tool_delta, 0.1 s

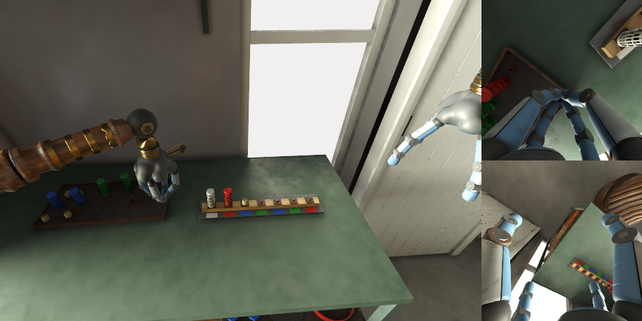R 498 355 457, 0 100 0, -99 0 10, 195, tips 0 -110 179, 109 0 179, 0 109 179, -109 0 179. L -272 592 576, 0 100 1, 100 0 2, 11, tips 0 11 179, 12 -1 181, 1 -20 179, -13 0 181. Base. Camera 668, 0 61 79, 100 0 0

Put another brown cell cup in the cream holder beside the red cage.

R500500501500500500500r500500500 L500548477500500513489t500496498i492501496m499504498r508500496 B500500500
